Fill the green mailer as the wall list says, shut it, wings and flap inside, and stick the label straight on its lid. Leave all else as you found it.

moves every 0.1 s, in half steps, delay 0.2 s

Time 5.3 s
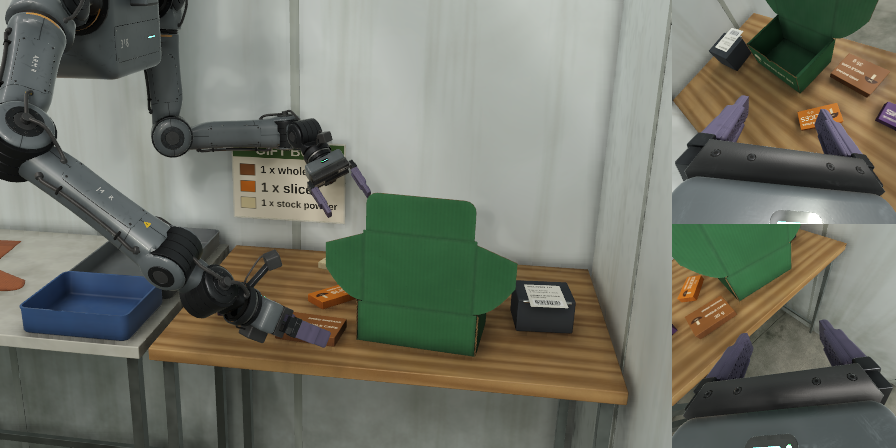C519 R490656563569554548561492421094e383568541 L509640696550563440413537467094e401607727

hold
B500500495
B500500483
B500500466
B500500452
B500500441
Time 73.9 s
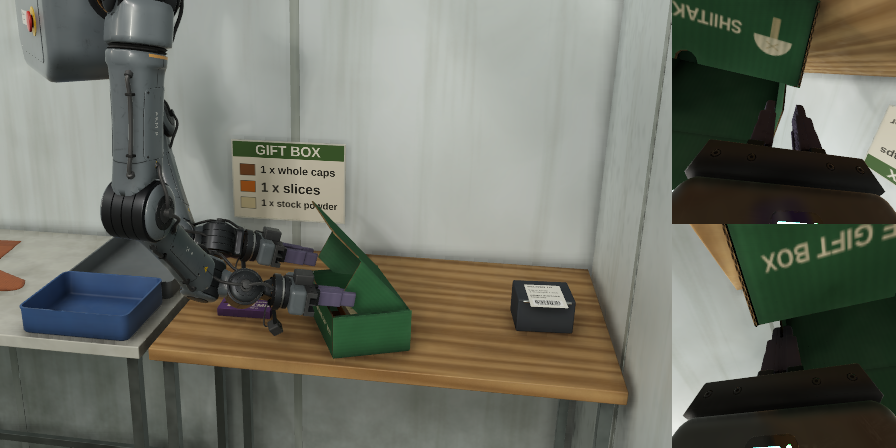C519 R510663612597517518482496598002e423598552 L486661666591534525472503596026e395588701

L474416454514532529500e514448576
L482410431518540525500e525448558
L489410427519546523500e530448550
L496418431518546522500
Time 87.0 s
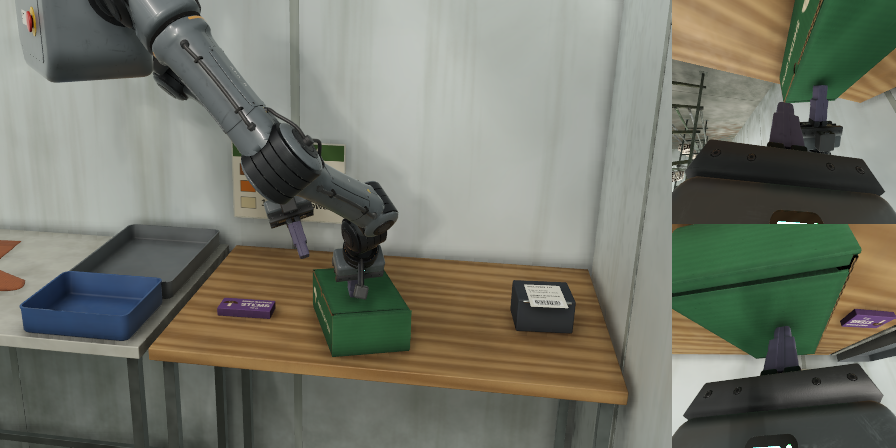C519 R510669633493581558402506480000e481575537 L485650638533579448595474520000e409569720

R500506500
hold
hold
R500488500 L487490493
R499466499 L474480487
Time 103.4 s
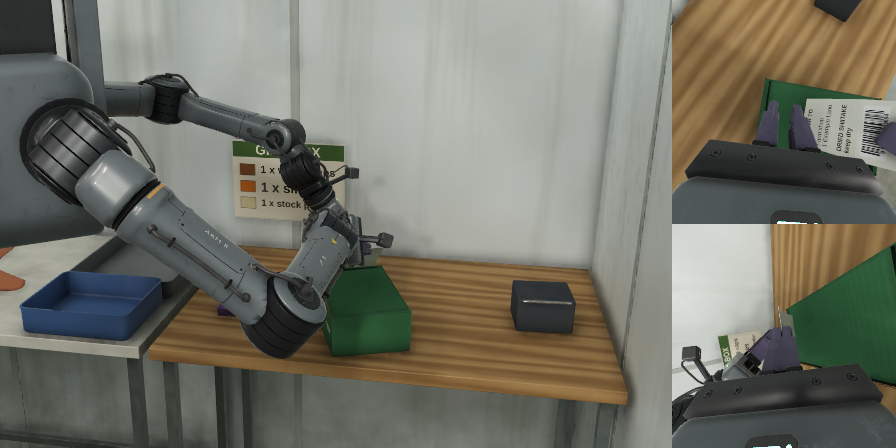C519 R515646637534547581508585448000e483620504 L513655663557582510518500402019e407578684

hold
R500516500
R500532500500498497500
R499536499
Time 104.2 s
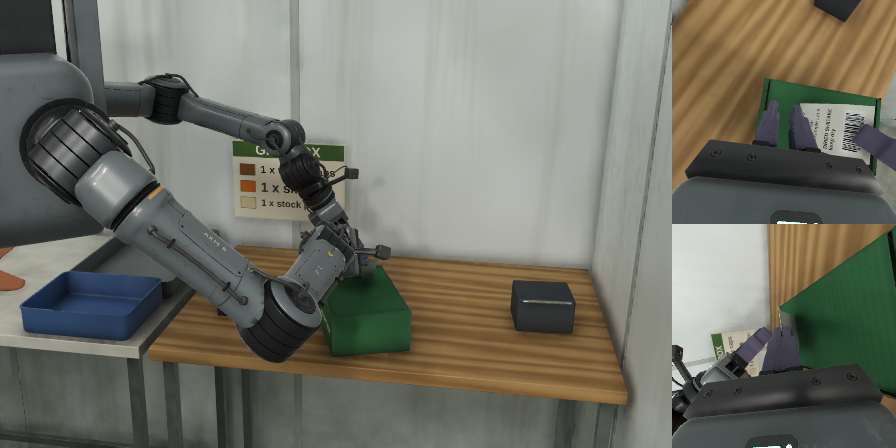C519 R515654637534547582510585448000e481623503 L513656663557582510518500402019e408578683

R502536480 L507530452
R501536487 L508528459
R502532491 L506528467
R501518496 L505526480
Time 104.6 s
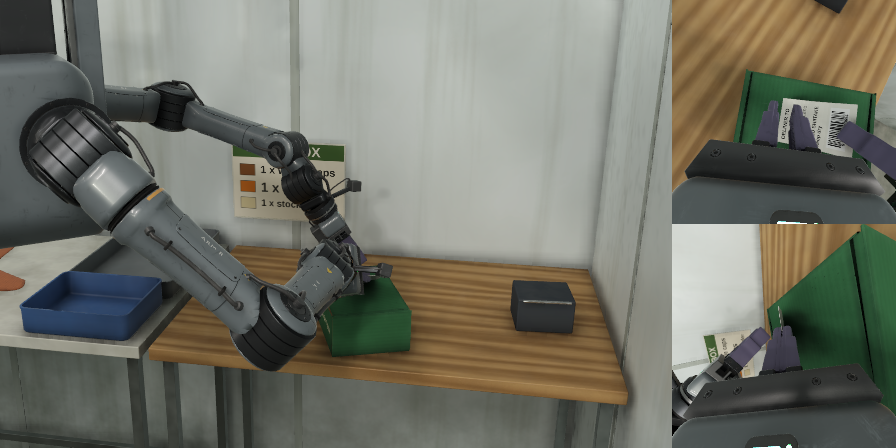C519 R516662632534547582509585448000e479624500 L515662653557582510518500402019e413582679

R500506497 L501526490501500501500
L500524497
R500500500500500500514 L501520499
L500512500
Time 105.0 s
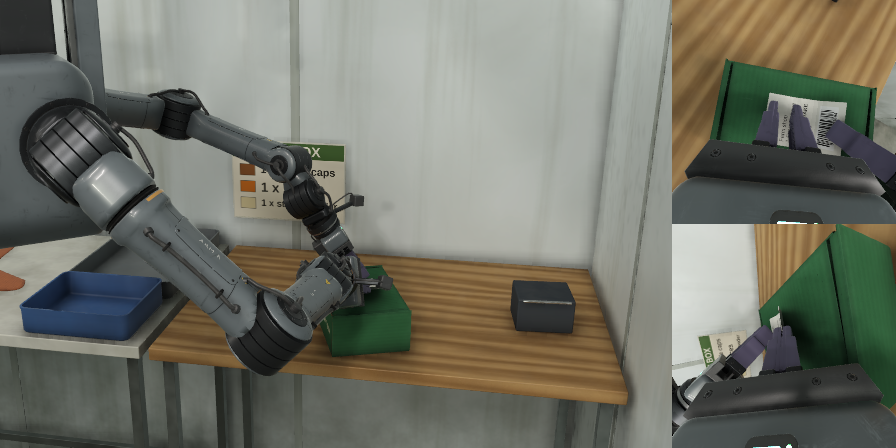C519 R516666632534546582510585448000e478625499 L516668649556582511518500402019e415585677

R499498499
hold
hold
hold
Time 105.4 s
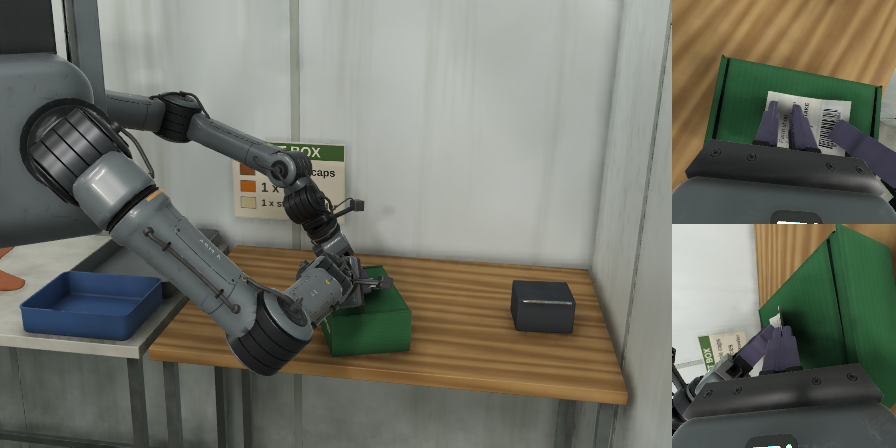C519 R516666632534546582510585448008e478625500 L516669649556582510518500402019e415586676

hold
hold
hold
R494498483
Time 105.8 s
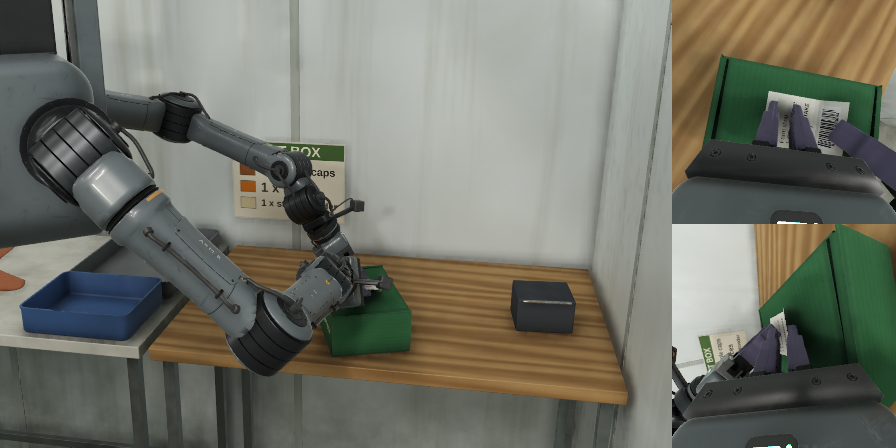C519 R516666631534546582510585448014e478625499 L516669649556582510518500402019e415586676

R485496467500500500540
R481494455500500500540e501490455
R481486455500500500540
R481468453500500500540
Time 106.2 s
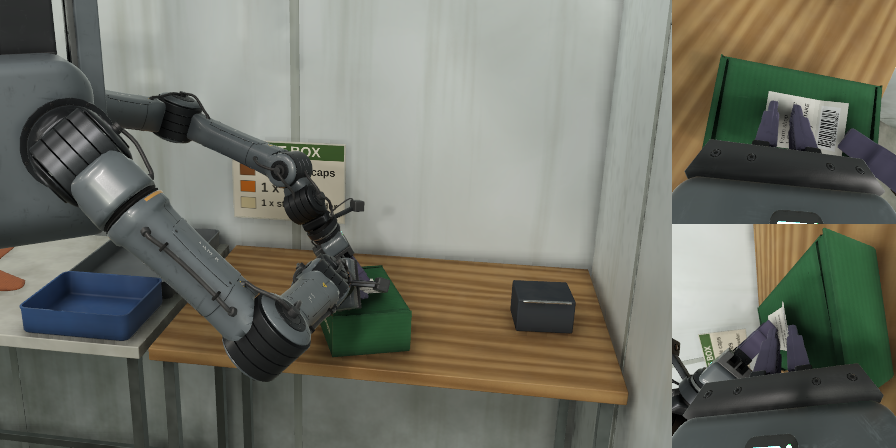C519 R513665625534546582510585448014e478624493 L516669649556582510518500402019e415586676

R475450450500500500540 L499504501
R469436442 L499488499
R462432435 L500472492e503482503
R456436435 L506470470e517480491
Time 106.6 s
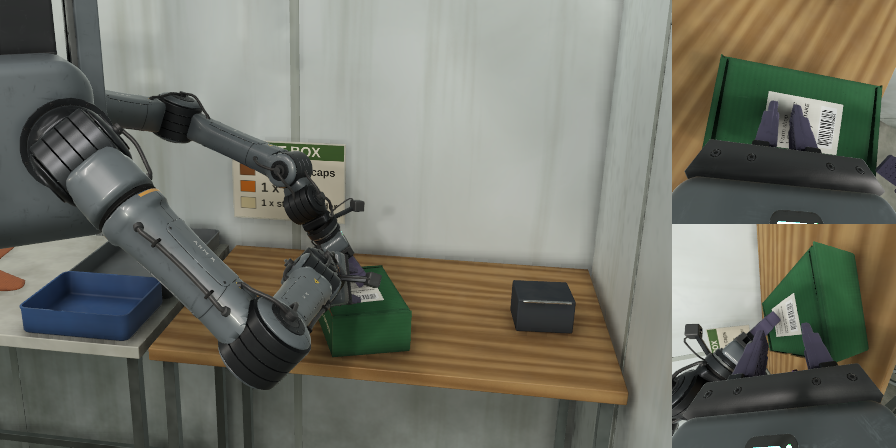C519 R508654614535546582509585448054e478619479 L516668649556582510518500402019e415586677

R457444441 L511482450
R467460453 L510496442
R479472470 L509506449
R488486489 L506514470
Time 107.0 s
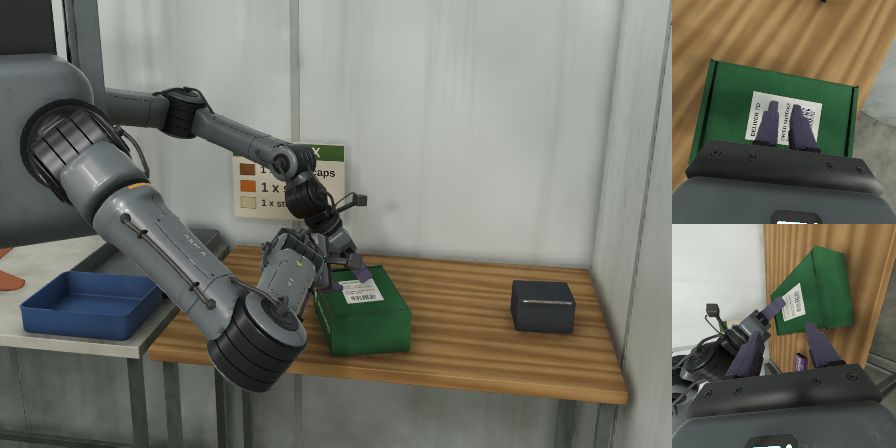C519 R499642600535546581510585448059e477611466 L517664639556582511518500402019e419583673

R496496499 L501522487
L500526497
L501524499
L500512500
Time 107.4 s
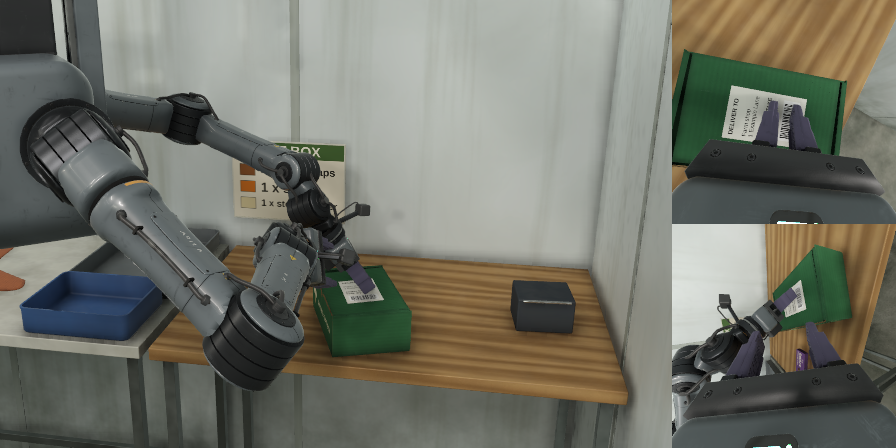C519 R498640599534546582509585448059e477610464 L518668635556582511518501402019e421586670

hold
hold
L492492500
L483476498500500500540
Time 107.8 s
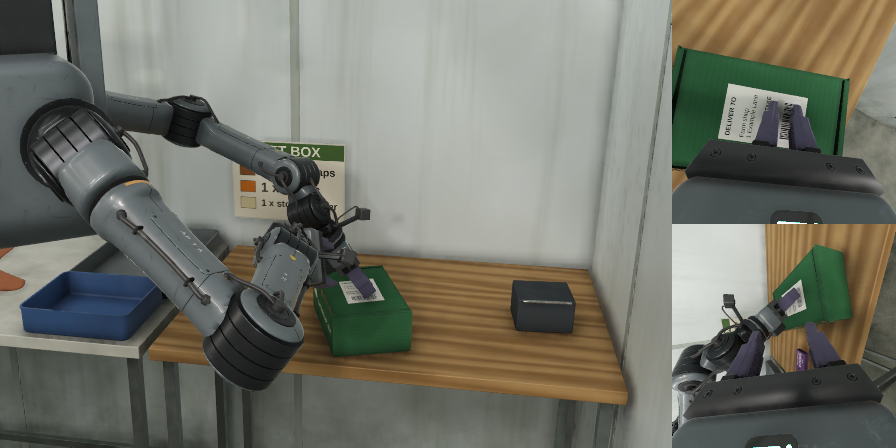C519 R498640599534546582510585448059e477610464 L518669635556582510518500402019e421587670

L470458494500500500540
R500500500 L453452495500500500540
L436444490500500500537
L422442487
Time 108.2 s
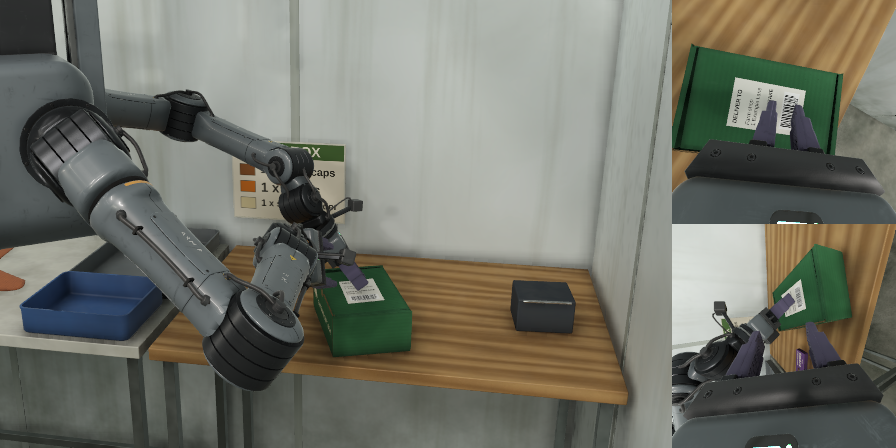C519 R498640599534546582510585448059e477610464 L512661634557582510518500402037e418583675

L420442489
L426448492
L445458492
L463474496
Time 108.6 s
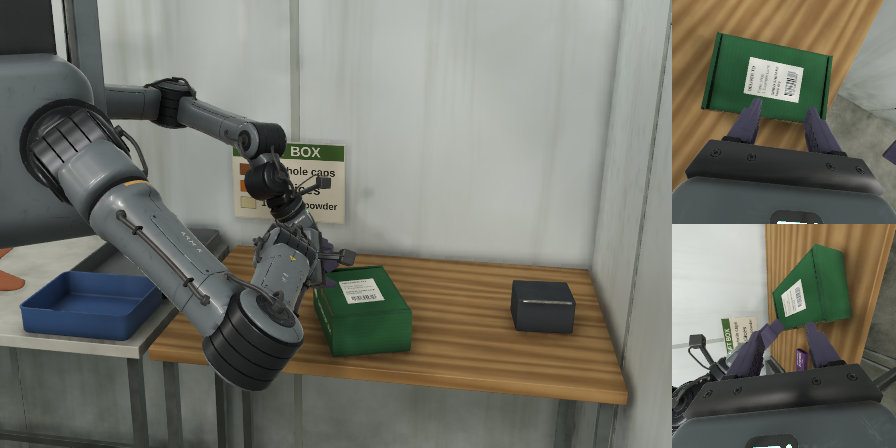C519 R498641599534546582510585448059e477610464 L495649631557582510518500402060e410578682

L483488498
L496496499
hold
hold
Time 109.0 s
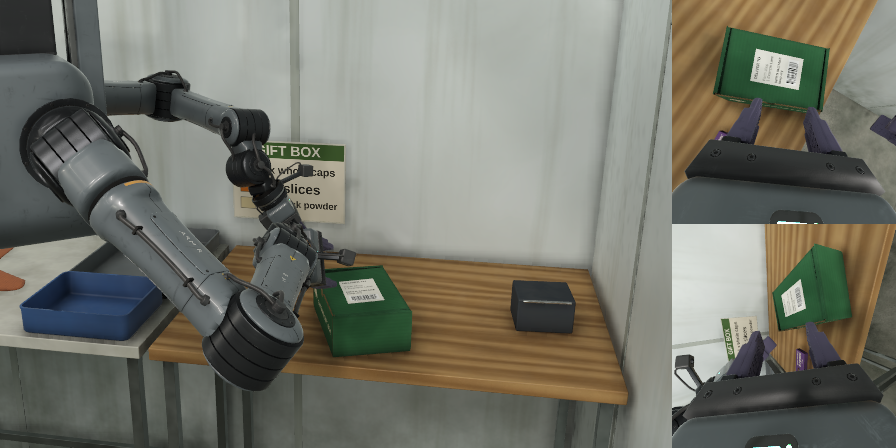C519 R498641599534546582510585448059e477610464 L490645631556582511518500402060e409576684

hold
hold
hold
hold
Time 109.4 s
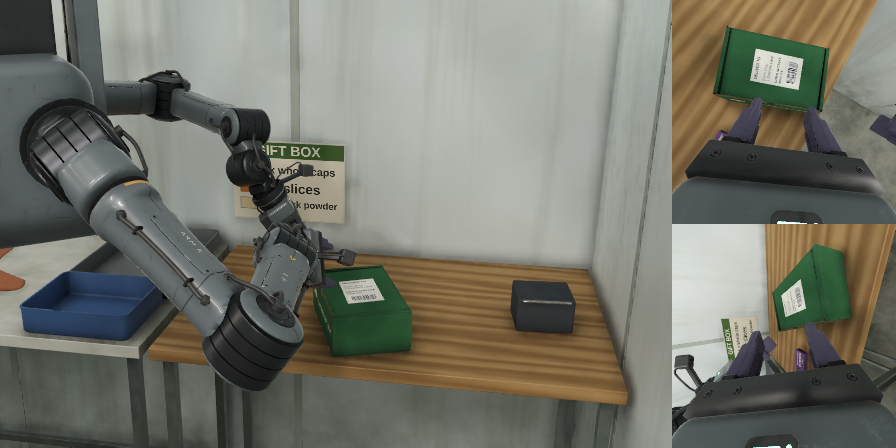C519 R498641599534546582510585448059e477610464 L490645631556582511518500402060e409576683

hold
hold
hold
hold
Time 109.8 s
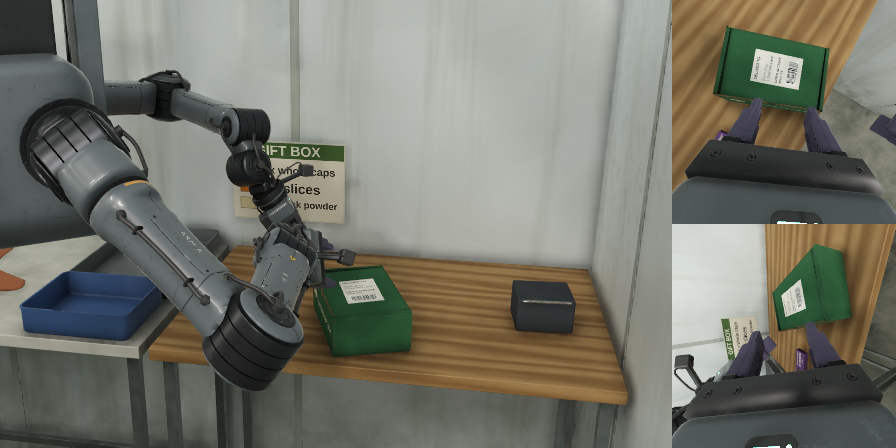C519 R498641599534546582510585448059e477610464 L490645631556582511518500402060e409576683

done
